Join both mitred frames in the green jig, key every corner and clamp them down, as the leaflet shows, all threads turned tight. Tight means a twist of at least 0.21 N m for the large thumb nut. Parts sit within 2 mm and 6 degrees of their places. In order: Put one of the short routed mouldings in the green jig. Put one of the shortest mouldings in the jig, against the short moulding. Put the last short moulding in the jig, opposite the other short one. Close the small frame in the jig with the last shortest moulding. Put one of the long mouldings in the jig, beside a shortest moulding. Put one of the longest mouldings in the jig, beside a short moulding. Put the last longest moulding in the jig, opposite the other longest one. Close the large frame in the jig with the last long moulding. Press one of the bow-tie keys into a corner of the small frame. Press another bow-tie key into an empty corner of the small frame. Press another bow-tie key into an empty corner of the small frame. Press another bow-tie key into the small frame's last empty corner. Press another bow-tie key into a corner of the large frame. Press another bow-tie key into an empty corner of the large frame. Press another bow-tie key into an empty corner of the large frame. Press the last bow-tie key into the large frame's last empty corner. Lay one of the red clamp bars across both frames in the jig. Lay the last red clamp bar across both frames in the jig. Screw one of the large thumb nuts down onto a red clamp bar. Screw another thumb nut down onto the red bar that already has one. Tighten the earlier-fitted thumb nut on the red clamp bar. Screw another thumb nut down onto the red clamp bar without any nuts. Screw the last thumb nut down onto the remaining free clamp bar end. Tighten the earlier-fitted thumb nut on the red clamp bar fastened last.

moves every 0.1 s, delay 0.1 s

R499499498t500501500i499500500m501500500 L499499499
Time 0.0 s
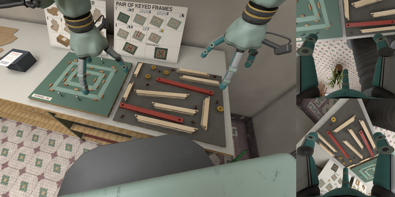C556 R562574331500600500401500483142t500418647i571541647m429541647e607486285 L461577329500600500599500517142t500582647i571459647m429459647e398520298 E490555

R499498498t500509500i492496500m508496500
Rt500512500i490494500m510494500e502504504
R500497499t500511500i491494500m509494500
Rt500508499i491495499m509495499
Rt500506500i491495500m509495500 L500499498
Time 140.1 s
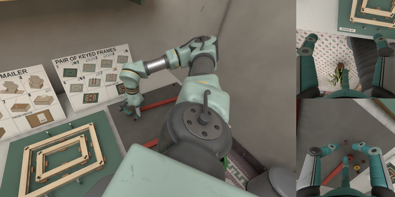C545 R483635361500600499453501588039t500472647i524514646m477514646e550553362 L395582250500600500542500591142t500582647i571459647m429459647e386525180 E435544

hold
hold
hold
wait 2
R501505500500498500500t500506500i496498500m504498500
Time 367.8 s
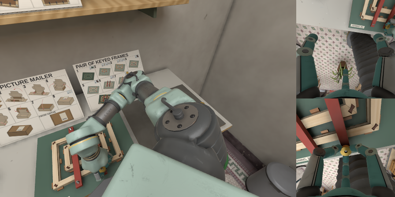C545 R452650299500600500587500451023t500481646i517510646m483510647e492587356 L396582250500600500542500591142t500582647i571459647m429459647e386524180 E435544

R501498499500573501500
R501499499500573501500
R501499499500573501500e507516493
R501499499500565500500i485492493e502508496
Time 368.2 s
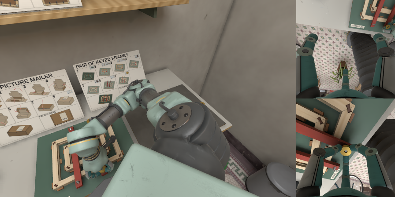C545 R452650299500600500519500402023t500481646i518510646m484510647e496595353 L396582250500600500542500591142t500582647i571459647m429459647e386524180 E435544

R501498499500543500500
Rt500509496i487493494m512492494
Rt500507497i489495495m509493495
hold
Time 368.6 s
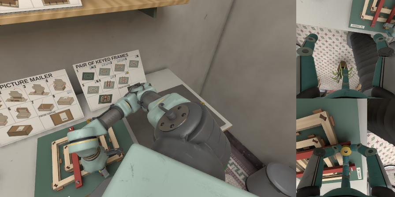C545 R452650299500600500471500404023t500480646i518510646m484510647e496596353 L396582250500600500542500591142t500582647i571459647m429459647e386524180 E435544

hold
R501499499500499500500t500505498i493497497m506496497
R501499499500494500500t500501500i499499500m501499500e494490503
R501498499500474500500t500499500i501501500m499501500e487475509
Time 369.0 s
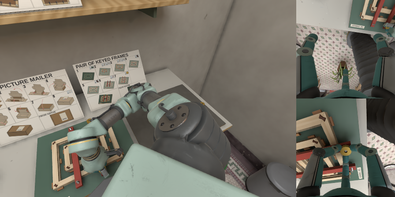C545 R452650299500600500472500404024t500480647i518510646m483510647e496595353 L396582250500600500542500591142t500582647i571459647m429459647e386524180 E435544

R501498499501452500500t500498500i502501500m498501500
R501499499501435499500t500497500i503501500m498502500
R501499499500429499500t500496500i504501500m497502500
R500499499500427499500e485472507
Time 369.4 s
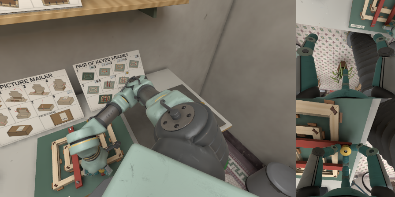C545 R452650299500600501526501404030t500477647i520512647m481512647e491586356 L396582250500600500542500591142t500582647i571459647m429459647e386524180 E435544

R501498499500427499500i501501500
R501498499500427500500
R501498499500427500500
R501499499500427500500
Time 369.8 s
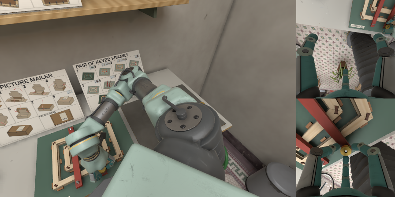C545 R452650299500600501590500457035t500474647i522513647m479513647e486577358 L396582250500600500542500591142t500582647i571459647m429459647e386524180 E435544

R501499499500427500500
R501499499500427499500
R501498499500427499500e482472498
R500498499500428499500
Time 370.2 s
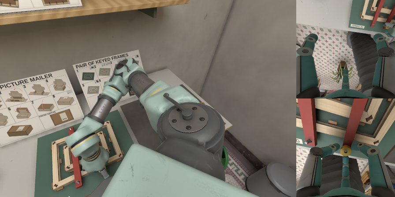C545 R452650298500600500591500541035t500474647i522513647m479513647e481569358 L396582250500600500542500591142t500582647i571459647m429459647e386524180 E435544

R501498500500429500500e485476496
R501499499500429500500
R501499499500428500500
R501499499500427500500
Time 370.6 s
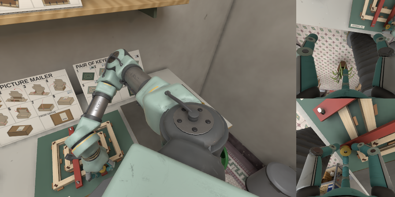C545 R452650299500600500531500595035t500474647i522513647m479513647e476560357 L396582250500600500542500591142t500582647i571459647m429459647e387524180 E435544

R501499499500427499500
R501499499500427499500
R501498499501427500500e476469485
R501498499500428500500
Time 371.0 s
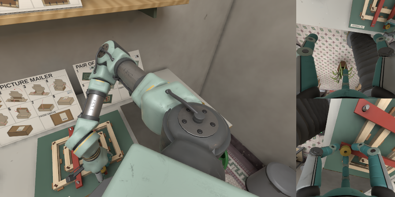C545 R452650298500600500447500585035t500474647i522513647m479513647e469551353 L396582250500600500542500591142t500582647i571459647m429459647e386524180 E435544

R501498499500429500500e481474486
R501499500500430499500e489486491
R501499500500431499500e497497497
R501499500500447500500e501502500
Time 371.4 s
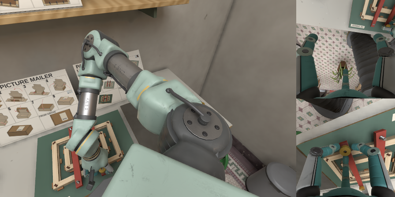C545 R453650299500600500402500518035t500474647i522513647m479513647e464544350 L396582250500600500542500591142t500582647i571459647m429459647e387524181 E435544

R501499499500469500500
hold
hold
hold
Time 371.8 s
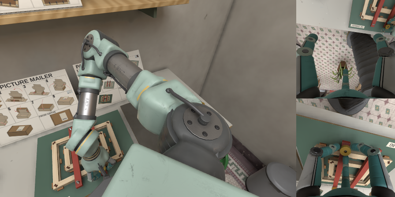C545 R452650299500600500402500481035t500474647i522513647m479513647e464545350 L396582250500600500542500591142t500582647i571459647m429459647e387524180 E435544

Rt500503500i498499500m502498500e503503503
R501498499500501500500t500506500i496497500m505496500
R502499499500502500500i496497500e504506503
Ri495497500m506497500e502505501
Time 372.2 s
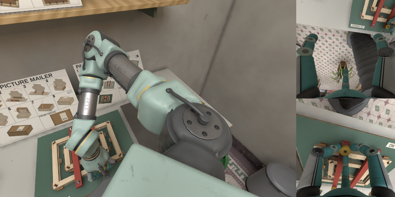C545 R452649299500600500402500481027t500478647i519511647m482510647e466546351 L396582250500600500542500591142t500582647i571459647m429459647e387524180 E435544

R501499499500502500500t500500499i495497500m502499499
R501499499500506500500t500505498i495497498m507496497
R501499499500526500500t500510496i490495495m512493494
R501499499501548500500t500512495i488494493m514492493
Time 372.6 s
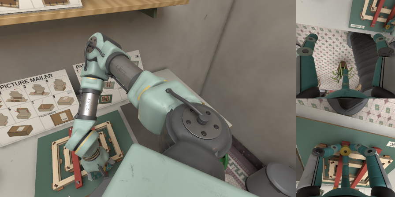C545 R453650299500600500400500491024t500479647i518510647m483510647e467548352 L396582250500600500542500591142t500582647i571459647m429459647e387524180 E435544

R501499499500565501500t500509497i490496495m511493494
R501499499500571501500
R501499499500572501500i490495495m511492494
R501499499500573500500t500510496i488494494m513491493
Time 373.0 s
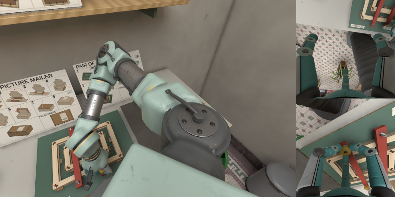C545 R452650298500600500423500564024t500480647i518510647m483510647e474558356 L396582250500600500542500591142t500582647i571459647m429459647e386524180 E435544

R501499499500573500500t500511495i486493493m514490492
R501499499500573501500m514489492
R501499499501573501500
R501498499501573501500
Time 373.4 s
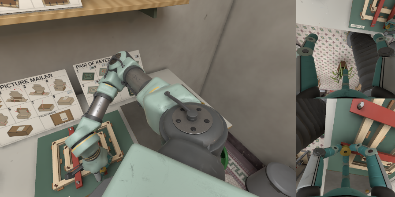C545 R453650299500600500498500600023t500481647i518510646m483510647e481567358 L396582250500600500542500591142t500582647i571459647m429459647e387524180 E435544

R501499499500573500500
R501499499500573501500
R501499499500573501500
R501498499500573501500
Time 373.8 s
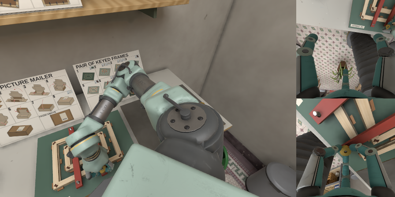C545 R452650299500600500575500567023t500481647i518510646m483510647e486576358 L396582250500600500542500591142t500582647i571459647m429459647e386524180 E435544

R501498499500573500500i485494493
R501499499500573500500e510521496
R500499498500573500500
R501499498501573500500
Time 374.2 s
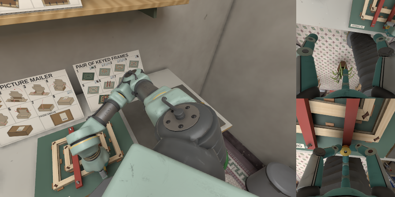C545 R452650299500600500599500487023t500481647i517510646m483510647e491584357 L396582250500600500542500591142t500582647i571459647m429459647e386524180 E435544

R501498498501573501500
R500498499500573501500
R500499499500573501500
R500499499500573500500
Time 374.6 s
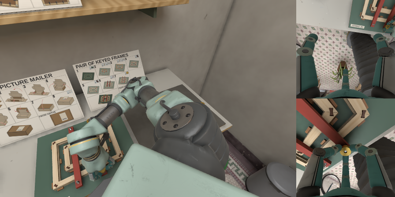C545 R453650299500600500555500416023t500481646i517510646m483510647e495592354 L396582250500600500542500591142t500582647i571459647m429459647e386524180 E435544

R500499499500573500500e504514493
R500499499500569500500e501506497
R500498499500549500500
R500498499500526500500
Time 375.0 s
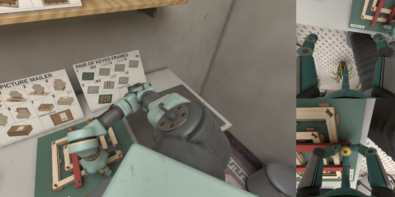C545 R452650299500600500479500402023t500481647i517510646m483510647e496596353 L396582250500600500542500591142t500582647i571459647m429459647e386524180 E435544

hold
hold
hold
Rt500508497i489496495m511491494e497496501
R500499499501494500500t500503499i496498498m504497498e494490504
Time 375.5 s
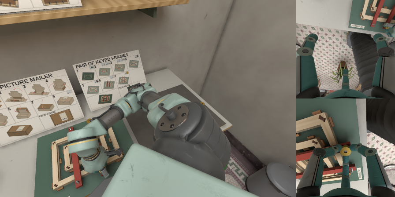C545 R452650299500600500472500404023t500481647i517510646m483510647e496596353 L396582250500600500542500591142t500582647i571459647m429459647e386524180 E435544

R500498499501474500500t500499500i501500500m499500500e486475509
R501498499500451500500t500498500i502501500m498501500
R501499499500435500500t500497500i503502500m497502500
R501499499500429499500t500497500i503502500m497503500e486472509
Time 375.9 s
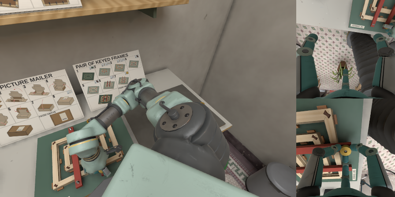C545 R452650299500600501506501400028t500478647i519511647m481510647e492588356 L396582250500600500542500591142t500582647i571459647m429459647e386524180 E435544

R501499499500427499500t500497500m496502500
R501498499500427499500m498501500
R502498499500427499500
R502498499500427500500
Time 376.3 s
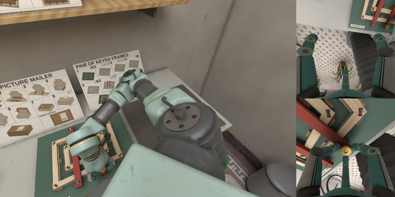C545 R452650299500600501579500439035t500475647i522513647m478513647e487579358 L396582250500600500542500591142t500582647i571459647m429459647e387524180 E435544

R501499499500427500500
R500499499500427500500e484473501
R501499499500427499500
R501498499500427499500
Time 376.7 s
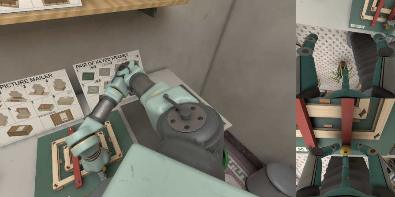C545 R452650299500600501598500520035t500475647i522513647m478513647e482570358 L396582250500600500542500591142t500582647i571459647m429459647e386524180 E435544

R501498499500428499500
R501499499500429500500
R501499499500429500500
R501499499500428500500
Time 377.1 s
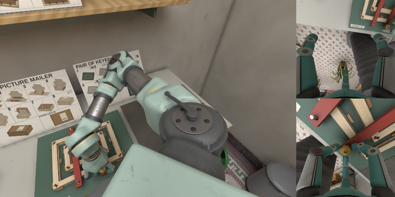C545 R453650299500600501549500587035t500475647i522513647m478513647e477562357 L396582250500600500542500591142t500582647i571459647m429459647e387524180 E435544

R501498499500427499500
R501498499500427499500
R501499499500427499500
R500499499500427500500
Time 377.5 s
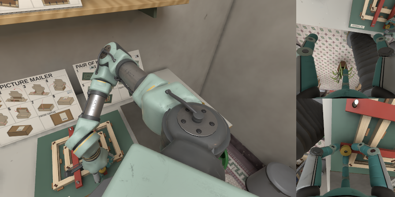C545 R453650299500600500467500594035t500475647i522513647m478513647e470553354 L396582250500600500542500591142t500582647i571459647m429459647e387524180 E435544

R501499499500428500500
R501498500500429500500e482476486
R501498500500430499500e489485491
R501498499500431499500e495494496
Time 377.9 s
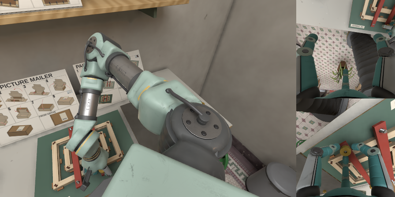C545 R453650299500600500407500537035t500475647i522513647m478513647e464545350 L396582250500600500542500591142t500582647i571459647m429459647e387524180 E435544

R501499499500447500500e500500500
R501499499500469500500
hold
hold
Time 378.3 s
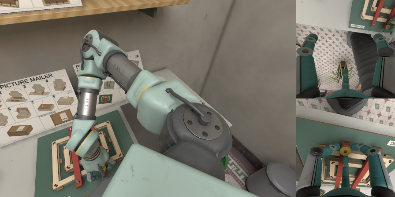C545 R453650299500600500402500481035t500475647i522513647m478513647e464544350 L396582250500600500542500591142t500582647i571459647m429459647e387524180 E435544

hold
hold
Rt500506500i495497500m506497500e503504503
R501499500500501500500
R501499500500502500500t500506500i495497500
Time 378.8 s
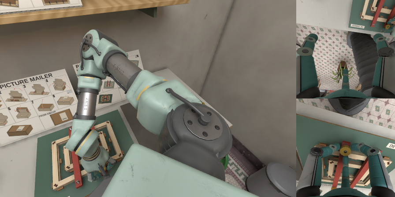C545 R453650299500600500402500480030t500478647i520512647m480511647e465545350 L396582250500600500542500591142t500582647i571459647m429459647e387524180 E435544

Rt500501499i495497499m501499499
R501499499501502500500t500504499i497498499m504497498
R501499499501506500500t500508497i492495496m510494495
R501499499500526501500t500510496i489494495m512492494
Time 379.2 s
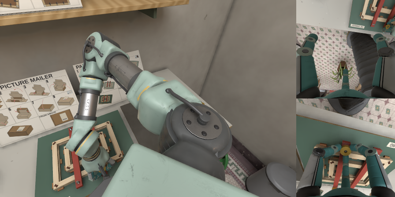C545 R452650299500600501401500483025t500479647i518510647m482511647e465547350 L396582250500600500542500591142t500582647i571459647m429459647e386524180 E435544

R501499499500548501500
R501499499500565501500m511493495
R501499499500571501500
R501499499500572501500t500509496i489494495
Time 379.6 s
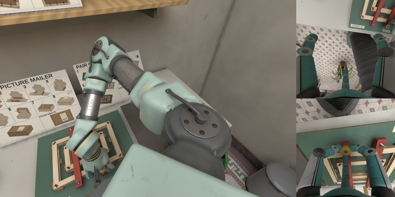C545 R453650299500600501407500537024t500480647i517510647m483510647e471555355 L396582250500600500542500591142t500582647i571459647m429459647e386524180 E435544

R501499499500573501500t500511496i488493494m513492494
R500499499500573500500t500512495i486492493m514491493
R500499499500573500500i485492492m515491492
R500499499500573501500
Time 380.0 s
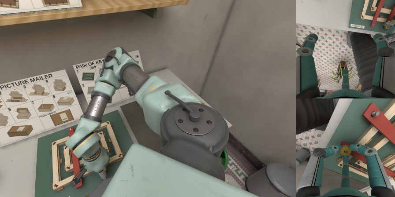C545 R453651299500600500467500594023t500480647i517510647m483510647e479565357 L396582250500600500542500591142t500582647i571459647m429459647e386524180 E435544

R500499499500573501500
R500499499500573501500
R500499499500573500500
R500499499501573500500
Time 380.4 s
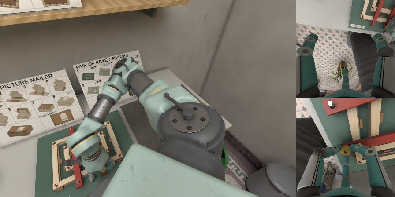C545 R452651299500600500550500587023t500480647i517510647m483510647e485574358 L396582250500600500542500591142t500582647i571459647m429459647e386524180 E435544

R500499499501573500500
R501499500501573501500
R501499500500573501500
R501499500500573501500
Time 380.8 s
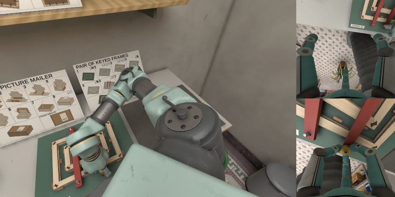C545 R452651299500600500598500519023t500481647i517510647m483510647e490583357 L396582250500600500542500591142t500582647i571459647m429459647e386524180 E435544

R501499500500573500500
R501499500500573500500
R501499499500573500500
R501499499501573500500
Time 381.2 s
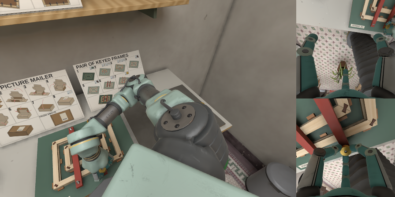C545 R452651299500600500578500438023t500481647i517510647m483510647e494591355 L396582250500600500542500591142t500582647i571459647m429459647e386524181 E435544

R501499499501573500500e506519493
R501499499500573500500e503512495
R501499499500569501500e501506498
R502498499500549500500
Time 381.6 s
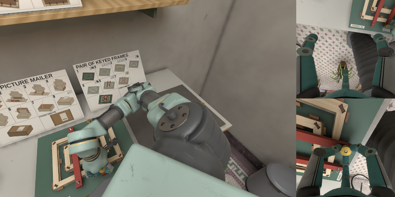C545 R452650299500600500504500400023t500481647i517510647m483510647e496596353 L396582250500600500542500591142t500582647i571459647m429459647e386524180 E435544

R502498499500527500500
Rt500510496i487493494m513493494
Rt500511495i486492493m514492493
Rt500512495i485492492m515492493
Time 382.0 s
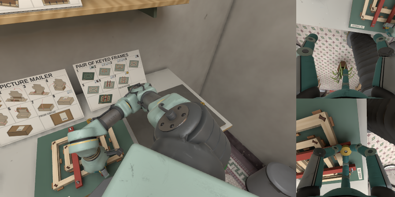C545 R453650299500600500471500404023t500481647i517510647m483510647e497596353 L396582250500600500542500591142t500582647i571459647m429459647e387524180 E435544

Rt500511495i486493493m513492493
R501499499500499500500t500505498i493496497m507496497
R501499499500498500500t500499500i500499500m501500500e496494502
R501499499500484500500t500498500i501501500m499501500e490481507
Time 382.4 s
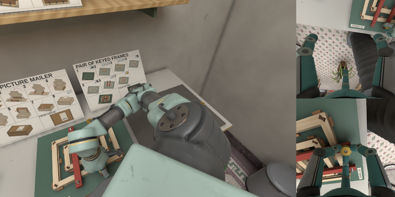C545 R452650299500600500472500404025t500480647i518510647m483511647e497596353 L396582250500600500542500591142t500582647i571459647m429459647e387524180 E435544

R501499499501462500500t500497500i502501500m498501500e484470511
R501499499500442500500t500497500i503502500m497502500
R500498499500431500500t500496500i504502500m496502499
R500498499500428499500
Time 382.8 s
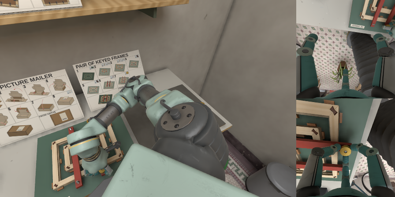C545 R452650299500600500526500404032t500476647i520512647m479512647e492587356 L396582250500600500542500591142t500582647i571459647m429459647e386524180 E435544

R501498499500427499500m498501500
R501499499500427500500i501500500
R501499499500427500500e485473504
R501499499500427500500m501500500
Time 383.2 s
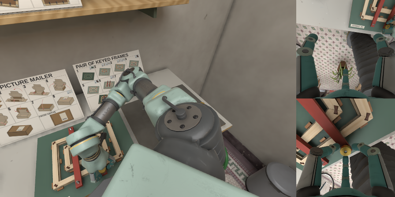C545 R452650299500600500590500457036t500474647i522513647m477513647e487578358 L396582250500600500542500591142t500582647i571459647m429459647e386524180 E435544

R501498499500427500500
R501498499500427499500
R500498499500427500500
R500499499500427500500
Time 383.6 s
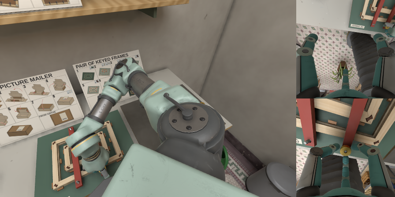C545 R452650299500600500591500541036t500474647i522513647m478513647e482569358 L396582250500600500542500591142t500582647i571459647m429459647e386524180 E435544

R501499499500428500500
R501499499501429499500
R501498499501429499500
R501498499500428500500
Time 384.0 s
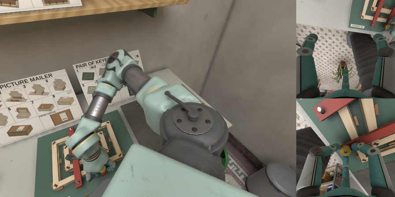C545 R452650299500600501530499595036t500474647i522513647m478513647e476561357 L396582250500600500542500591142t500582647i571459647m429459647e386524180 E435544

R501498499500427500500
R501499499500427499500
R501499499500427499500e476469486 Le500500501
R500499500500428499500
